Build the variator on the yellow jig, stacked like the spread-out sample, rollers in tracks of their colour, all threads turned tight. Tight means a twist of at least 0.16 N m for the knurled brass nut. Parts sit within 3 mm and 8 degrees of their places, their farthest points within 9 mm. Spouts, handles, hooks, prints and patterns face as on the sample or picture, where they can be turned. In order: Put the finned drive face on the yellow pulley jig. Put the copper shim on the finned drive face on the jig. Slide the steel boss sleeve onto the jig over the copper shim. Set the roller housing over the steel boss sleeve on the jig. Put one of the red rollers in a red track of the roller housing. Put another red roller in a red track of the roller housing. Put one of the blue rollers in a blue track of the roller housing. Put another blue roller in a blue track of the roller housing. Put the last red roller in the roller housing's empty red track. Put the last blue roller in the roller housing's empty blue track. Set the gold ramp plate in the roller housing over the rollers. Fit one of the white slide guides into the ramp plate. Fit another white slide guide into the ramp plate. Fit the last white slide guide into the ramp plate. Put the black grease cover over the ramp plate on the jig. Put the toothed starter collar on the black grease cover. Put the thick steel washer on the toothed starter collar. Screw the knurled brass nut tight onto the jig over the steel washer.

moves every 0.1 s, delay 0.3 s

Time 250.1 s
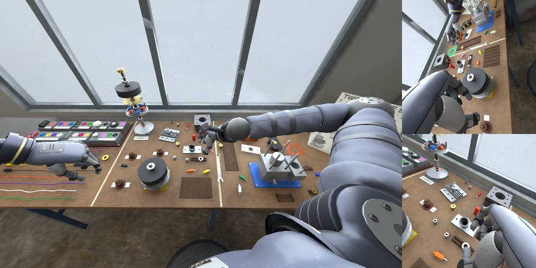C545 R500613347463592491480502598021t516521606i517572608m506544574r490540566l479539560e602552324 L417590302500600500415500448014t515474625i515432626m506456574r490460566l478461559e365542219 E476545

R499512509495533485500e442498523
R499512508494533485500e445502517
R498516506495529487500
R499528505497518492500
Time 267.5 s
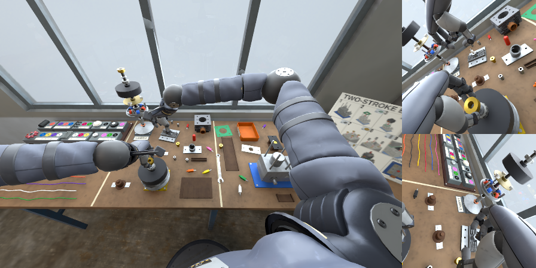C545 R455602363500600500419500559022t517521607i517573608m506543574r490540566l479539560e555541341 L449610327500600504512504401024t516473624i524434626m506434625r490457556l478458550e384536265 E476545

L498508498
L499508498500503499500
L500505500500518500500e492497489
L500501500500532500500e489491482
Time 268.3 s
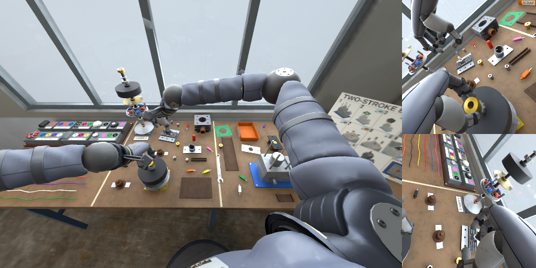C545 R455602363500600500419500559022t517521607i517573608m506543574r490540566l479539560e555541342 L448613327504600502477503403024t516473624i524434626m506434625r490457556l478458550e379536258 E476545

L500501500499524500500
L500501501500522500500e498506500
L500501500501521500500e488530496
L500501500500521500500e486540495
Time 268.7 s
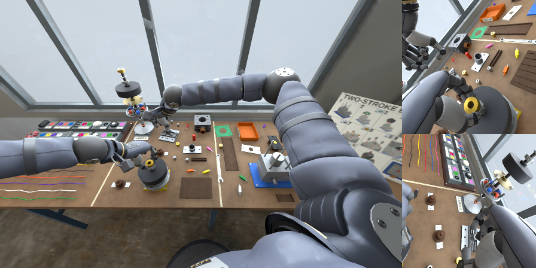C545 R455602363500600499419500559022t517521607i517573608m506543574r490540566l479539560e555541341 L448613327504600500444502417024t516473625i524434625m506434625r490457556l478458550e382527258 E476545

L500501500499521500500e490543498
L500501500500522500500e494541500
Re501500500 L500501500500532500500e501548507
L500501500500543500500e511550517
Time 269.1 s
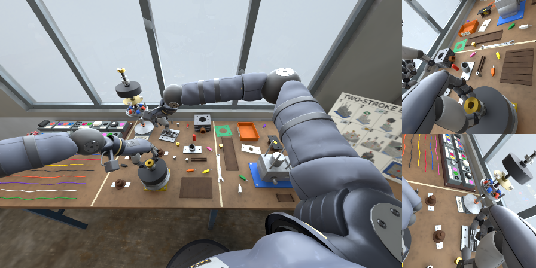C545 R455602363500600500419500559022t517521607i517573608m506543574r490540566l479539560e555541341 L448613327504600499421503438024t517473625i524435625m506435625r490457556l478458550e378541257 E476545

L500501500499535499500
L500501500500517500500
hold
Lt499481495m500506498
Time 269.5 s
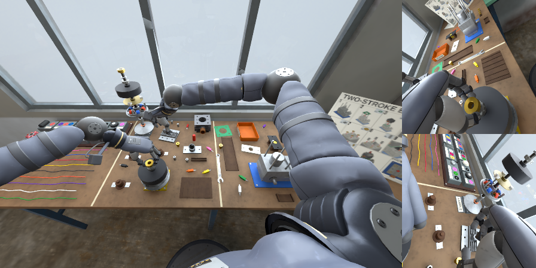C545 R455603363500600500419500559022t517521607i517573608m506543574r490540566l479539560e555541341 L449614327504600497401504483024t517473625i524434625m506435625r490457556l478458550e380559261 E476545

hold
L499501500499507500500
L499502500499516500500
L499502500500525501500
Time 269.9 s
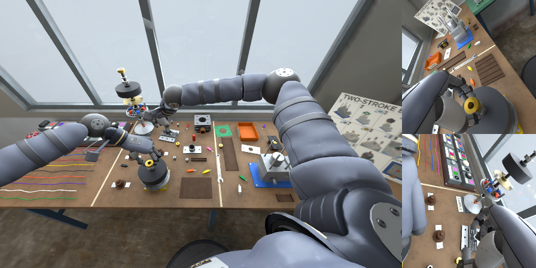C545 R455602363500600500419500559022t517521607i517573608m506543574r490540566l479539560e555541342 L448614327504600497401503487024t516473625i524434625m506434625r490457556l478458550e381559262 E476545

L500502500500532501500
L500502500500535501500e525499527
L500502500500535500500
L500502500500532500500
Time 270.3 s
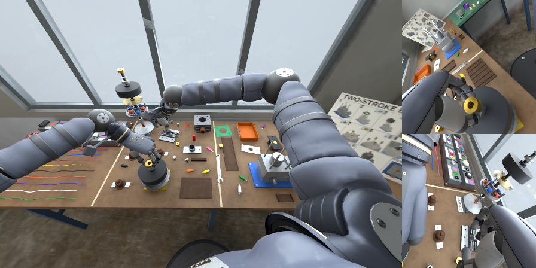C545 R455602363500600500419500559022t517521607i517573608m506543574r490540566l479539560e555541342 L448614327502600496402503521024t515473625i524434626m506434625r490457556l478458550e387561269 E476545

L500502500500527501500
L500502500500518501500
hold
L499502500
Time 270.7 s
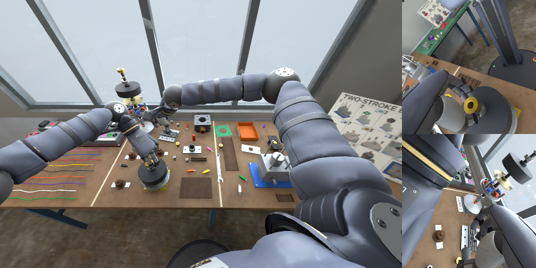C545 R455602363500600500419500559022t517521607i517573608m506543574r490540566l479539560e555541341 L448613327501600496422503563024t515473625i524434626m506434625r490457556l478458550e396560278 E476545

hold
Lt501484495i498509497
L504502498503498502500t500493498i499504499m500503499
L510503495506495503500t500501500i500499500m500499500e491494494
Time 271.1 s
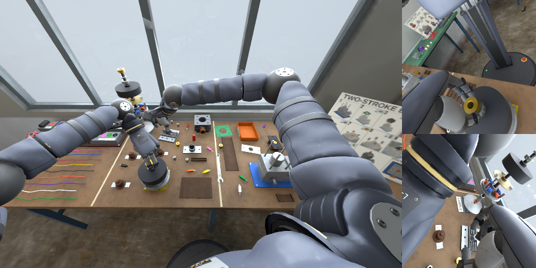C545 R455602363500600500419500559022t517521607i517573608m506543574r490540566l479539560e555541342 L448613327500600495426503568024t515473625i524434626m506434625r490457556l478458550e398560280 E476545

L516504495509492506500t500501500i500497500m500497500
L520504497509488509500t500499500i500495501m500495501
L521504498507486510500t499497499i500495500m500495500
L520504496506486508500t500498499i500491500m500491500r500502502l500501501
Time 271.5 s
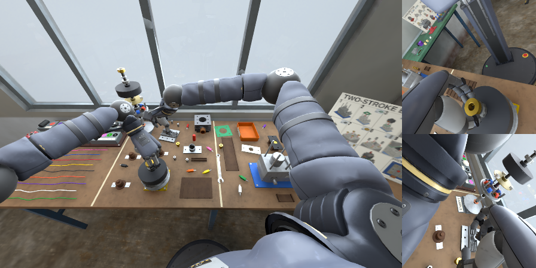C545 R455602363500600499419500559022t517521607i517573608m506543574r490540566l479539560e555541341 L452614326495600503422494562033t516481625i524434625m506433625r490457556l478458550e396558278 E476545

L516503492504486505500t502494499i500493500m500494500r500502506l501502505
L510501489501485502500t505492499m500496500r500501505l501502504
L503500488500485501500t508490499r500500503l501501506
L496500488500485500500t512492500r500500502
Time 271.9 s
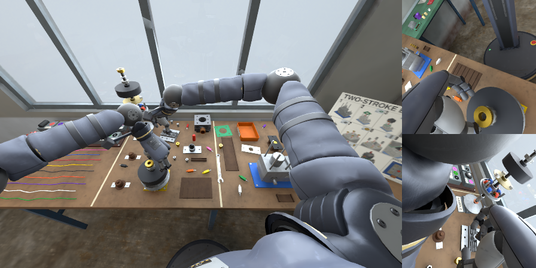C545 R455602362500600499419500559022t517521607i517573608m506543574r490540566l479539560e555541341 L457616326482598510414480547049t510490624i524426625m506426625r490459557l478459551e395556277 E476545

L490501492500484500500t514497501r500500502l500501504e485494487
L485502496500484500500t514503502r500500502l500500502e486496487
R498500500 L484502503500484500500t509508502r500500502e488499488
R499500501 L486501510500485500500t504511502r500500502e492499492
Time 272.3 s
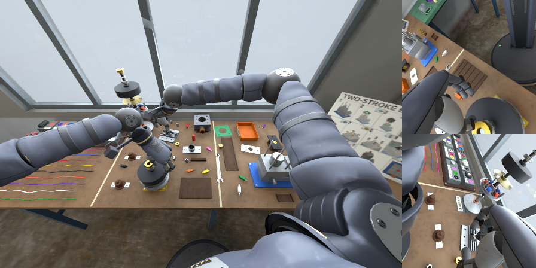C545 R455602363500600500419500559022t517521607i517573608m506543574r490540566l479539560e554541341 L458615322479598506406479526034t513473622i524424626m506423625r490459562l479461558e390553274 E476545

L491501514500485500500t499511501r500500502e497498497
L494501515501485500500t496510501e499499499
L497499516501485500500t495508501e500498500
L501499516501486500500t493504500e503497503
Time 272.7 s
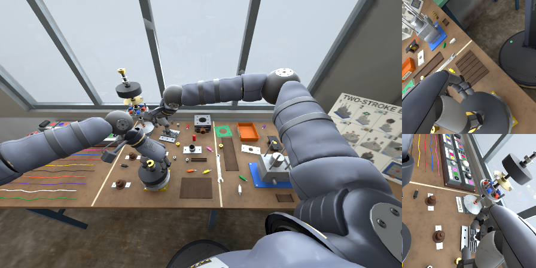C545 R455602363500600500419500559022t517521607i517573608m506543574r490540566l479539560e555541342 L454616324478598500402478505041t526480624i524424626m506423625r490459565l478461559e388553271 E476545

L505500515501486500500t492500500e505496505
L508499514501486500500t490495500
L512499510500486500500t489490500
L514499505500486500500t492486499
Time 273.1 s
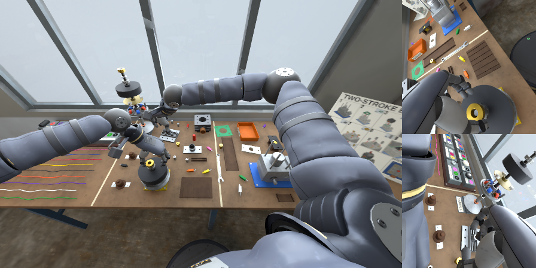C545 R455602363500600500419500559022t517521607i517573608m506543574r490540566l479539560e555541342 L453616330479598496404478484055t523493625i524424626m506423625r490459566l478461559e389552272 E476545

L513499499501485499500t497485499
L510499493501485500500t504486499
L504499489500485500500t509489500
L498500488500485500500t512495501
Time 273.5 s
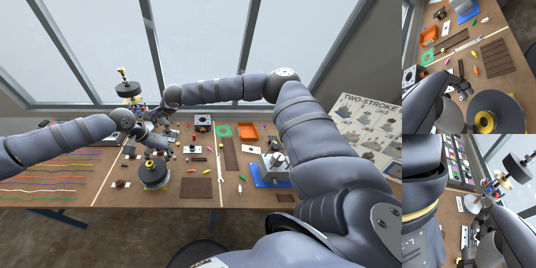C545 R455602362500600499419500559022t517521607i517573608m506543574r490540566l479539560e555541341 L457616332480598492409479464048t505486623i524424626m506423625r490459566l478461559e390551273 E476545

L492501489500485500500t512502502
L487502493500485500500t511509503e490492489
R498500499 L483503498500485500500t507514503
L481503502500485500500t503519503
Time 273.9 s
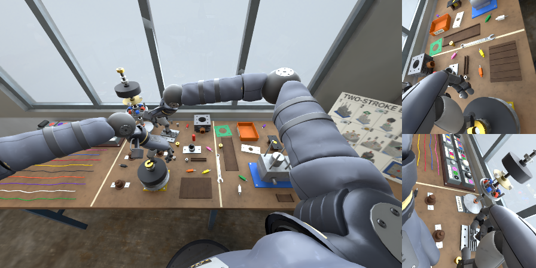C545 R455602363500600499419500559022t517521607i517573608m506543574r490540566l479539560e554541341 L457615329482598489418479446029t513468622i524424626m506423625r490459566l478461559e387548271 E476545

L481503507500485500500t496520503
R499501501 L484502511501485500500t493516501
L488501514501485500500t492509500
L494500515500486500500t491502500
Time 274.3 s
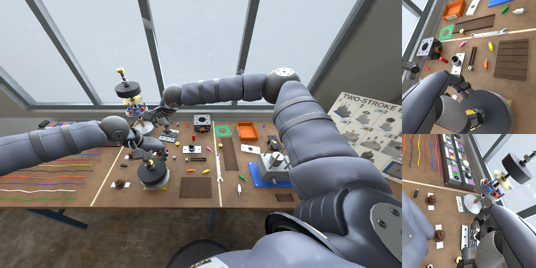C545 R455602363500600500419500559022t517521607i517573608m506543574r490540566l479539560e554541342 L452616329485598485432478430045t527483624i524424626m506423625r490459566l478461559e385546268 E476545

L500499514500486500500t490496500
L503499513501486500500t491492500
L507499510501486500500t495488500e509494509
L510499506500486500500t501487500e510491509
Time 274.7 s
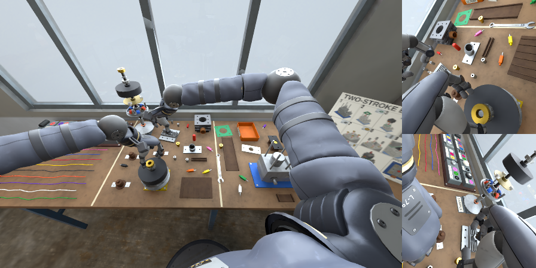C545 R455602363500600500419500559022t517521607i517573608m506543574r490540566l479539560e555541341 L449616335488598482449478417057t515496624i524424626m506423625r490459566l478461559e386546269 E476545

L511500500500485500500t506487500e507493506
L510500493500485500500t510489500
L507500488500486500500t514493501
L503501485500485500500t515500502
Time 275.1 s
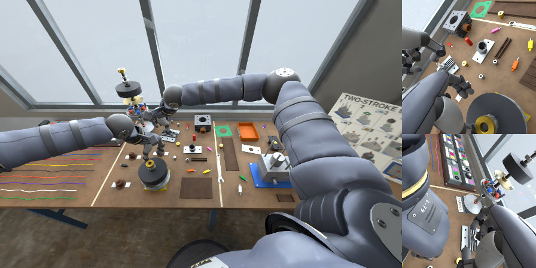C545 R456602363500600499419500559022t517521607i517573608m506543574r490540566l479539560e555541341 L451616337492598480464479409048t503486623i524424626m506423625r490459566l478461559e389543271 E476545

L497502484500485500500t515509503
L490503486500485500500t511516503
L485504489500485500500t505521503
R497499499 L482504493500485500500t497522503
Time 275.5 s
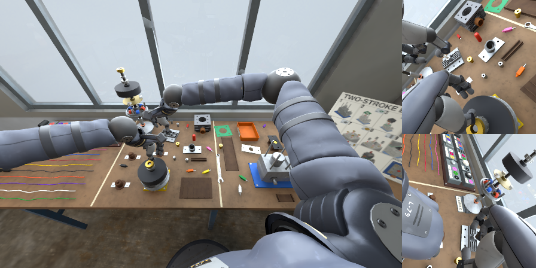C545 R455602362500600499419500559022t517521607i517573608m506543574r490540566l479539560e554541341 L452615334497598480487479403026t518465621i524424626m506423625r490459566l478461559e388541271 E476545

L481503497500486500500t495518502
L481501502500486501500t492510501
L485500507500486501500t492502500e500497500
R501501501 L490500510500486500500t491496500e504497504
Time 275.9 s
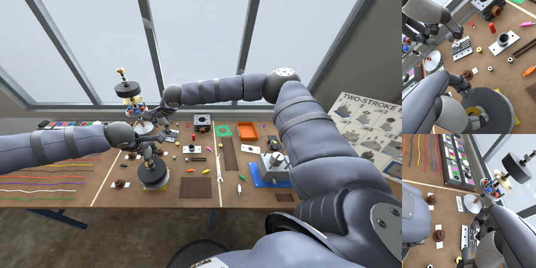C545 R455602363500600500419500559022t517521607i517573608m506543574r490540566l479539560e554541342 L447616331502598479508479403052t528490625i524424626m506423625r490459566l478461559e386542269 E476545

L495499512501486500500t490490500
L498499514501485500500t491484500
L501499518500485500500t497480500
L504499522500485500500t505480500
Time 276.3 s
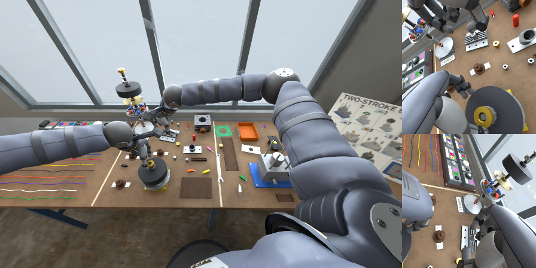C545 R455602363500600500419500559022t517521607i517573608m506543574r490540566l479539560e555541342 L443617334505598480528479406061t514500624i524424626m506423625r490459566l478461559e387542270 E476545

R502500501 L515499513500486500500t509485499
L525500495501486501500t507496500
R500499499 L522498477504485503500t504503501e511493508
L511497466508486505500t502505501e505489502
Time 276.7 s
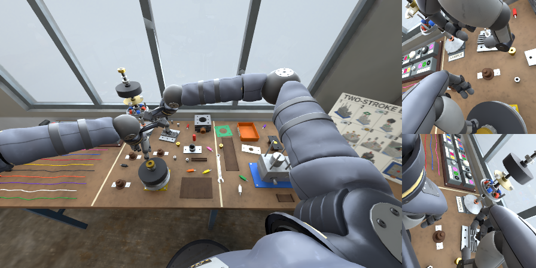C545 R455603363500600500419500559022t517521607i517573608m506543574r490540566l479539560e555541341 L444617340509598481545479413042t510480624i524424626m506423625r490459566l478461559e391543274 E476545

L499496468510488508500t500504501
L492496478511491509500
L492497489507494507500t500501500
L497499496
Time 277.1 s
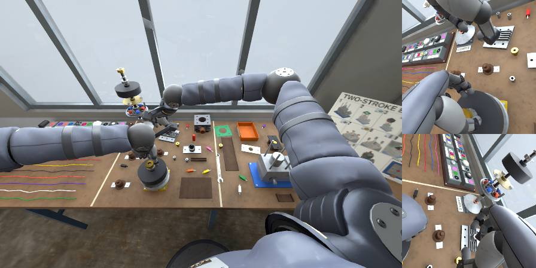C545 R455602363500600500419500559022t517521607i517573608m506543574r490540566l479539560e555541342 L450616330505600493564492424043t515482624i524424626m506423625r490459566l478461559e396539278 E476545

L499500499500500500500
hold
L500500500
L496501504499501499500
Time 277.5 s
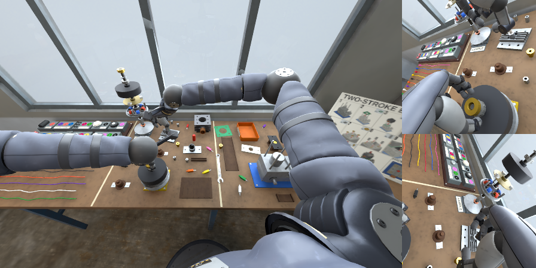C545 R455602363500600500419500559022t517521607i517573608m506543574r490540566l479539560e555541341 L448615327499600500568500427044t515482624i524424626m506423625r490459566l478461559e396538277 E476545

L489501509497501498500
L486502508495502495500
L487503504492503492500
L487504504491503492500t499492500
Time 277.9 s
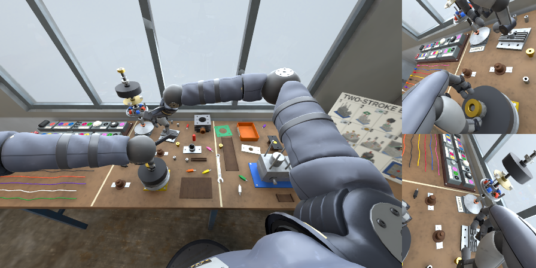C545 R455602363500600500419500559022t517521607i517573608m506543574r490540566l479539560e555541341 L446615328501600498568498426047t515486625i524424626m506423625r490459566l478461559e394539276 E476545

L487503506492503493500t499490499
L489502509495503496500t500487499
L493500512498503498500t502486499
L498499514500504500500t505487499e502499502
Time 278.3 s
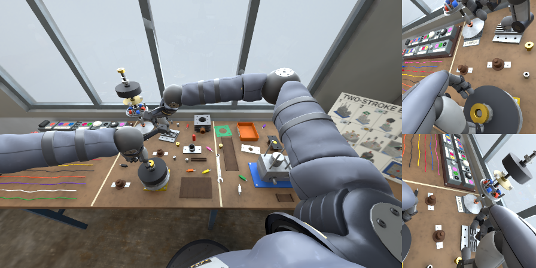C545 R455602363500600500419500559022t517521607i517573608m506543574r490540566l479539560e555541342 L442616329511599487564483425053t514491625i524424626m506423625r490459566l478461559e390540273 E476545

L502500514501504500500t507490500e507498506
L507500512500503500500t507495500
L511500509500503500500t507499501
L514500505500503500500t504503501
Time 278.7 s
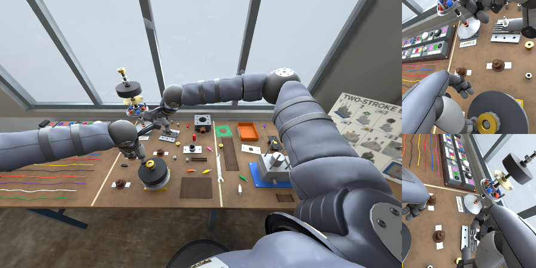C545 R455602363500600500419500559022t517521607i517573608m506543574r490540566l479539560e555541341 L440617334512598484558480421038t512477623i524424626m506423625r490459566l478461559e390541272 E476545

L514500500500503500500t503506501
L513500496500504500500t501508501
L511501492500504500500t500510501
L508501489500504500500t498513501
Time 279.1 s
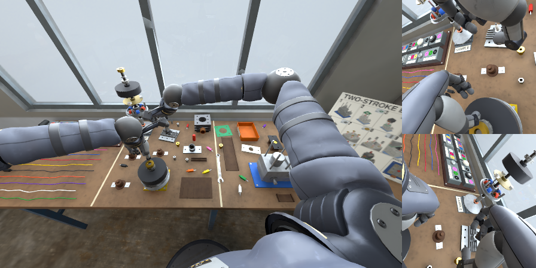C545 R455602363500600499419500559022t517521607i517573608m506543574r490540566l479539560e555541341 L444616337511598483555479419034t518473623i524424626m506423625r490459566l478461559e393541274 E476545

L505501487500504500500t496515501
L506500483504504502500t493515501
L509498479508504505500t491513501
L505496481511503507500t490508500e499491498
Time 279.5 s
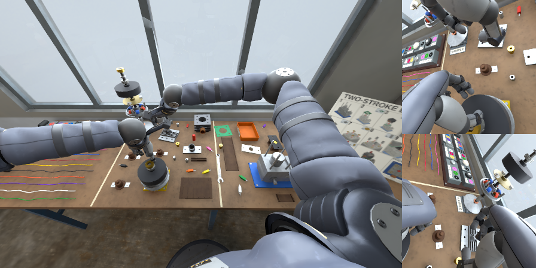C545 R455602363500600499419500559022t517521607i517573608m506543574r490540566l479539560e555541341 L448616334510598482550479416039t523478624i524424626m506423625r490459566l478461559e392541274 E476545

L497496488512502507500t497498500e497492496
L494497494509501504500t501494500e496496495
Lt502494500
Lt501496500
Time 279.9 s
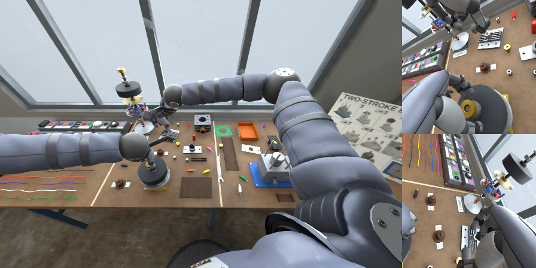C545 R455602363500600500419500559022t517521607i517573608m506543574r490540566l479539560e555541342 L450616328502600494548494412051t513490625i524424626m506423625r490459566l478461559e392539274 E476545

hold
Li500503500m500501500
Lt500495500i500506500m500505500
Li500506500
Lt500495500i500506500m500505500
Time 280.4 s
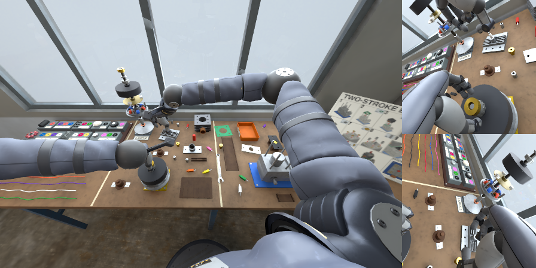C545 R455602363500600500419500559022t517521607i517573608m506543574r490540566l479539560e555541341 L448615327500600500547500412045t515483625i524424626m506423625r490459566l478461559e391538273 E476545

Lt500495500i500506500m500505500
Lt500495500i500506500m500505500
Lt500500499i500506500m500505500
Lm500505500
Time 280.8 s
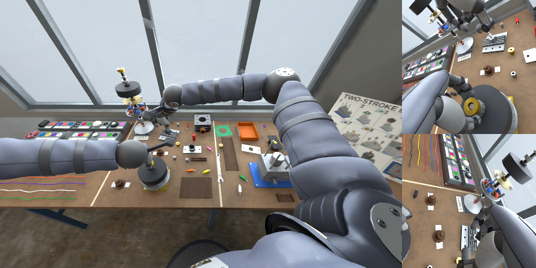C545 R455602363500600500419500559022t517521607i517573608m506543574r490540566l479539560e555541341 L448615327500600500547500412034t515479625i524430626m506429625r490459566l478461559e391538273 E476545

Li500501499m500505500
Lt501498500i499503499m500501500
Lt502484497i498510497m500505497r500500499l501500499
Lt503473493i498515496m499510495r500500497l501500497
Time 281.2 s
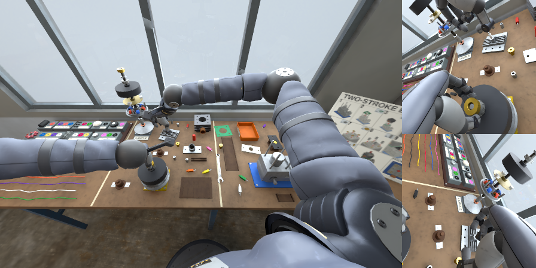C545 R455602363500600500419500559022t517521607i517573608m506543574r490540566l479539560e555541341 L448615327500600500547500412028t515478624i524436626m506435625r490459566l478461559e391538273 E476545

L500499499500501500500m499511495
L500499500500513500500t502474492i498515495m499511496r500500497l500500497
L501499500500531500500i497516495r500500497
L501499499500541500500t502473491m500511495l500500498e477495474
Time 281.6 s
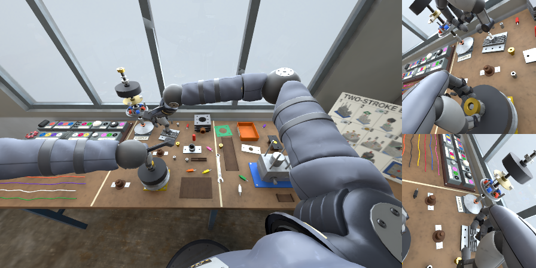C545 R455602363500600500419500559022t517521607i517573608m506543574r490540566l479539560e555541341 L448615327500600500547500412024t515476624i524437626m506436625r490459563l479460557e391538272 E476545

L500499499501543500500t503472491i497516494m500512495r500500497l501499498
L501499499500544500500t503469489i497519493m500514494l501499498e485490478
L502500499499544500500t502466487i496521492m500515493r500499497l500499498e495479486
L502499499500531499500l500500498e502478494
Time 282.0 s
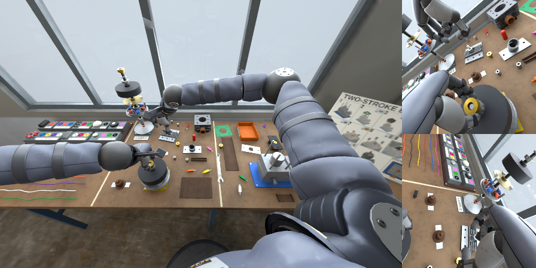C545 R455602363500600500419500559022t517521607i517573608m506543574r490540566l479539560e555541341 L448615327499600500496500400024t515475624i524436626m506437625r490460560l479460554e383537263 E476545

R501499499 L501499499501514499500l500499498
Lt497466487i498522491m500512494r499499499
hold
hold
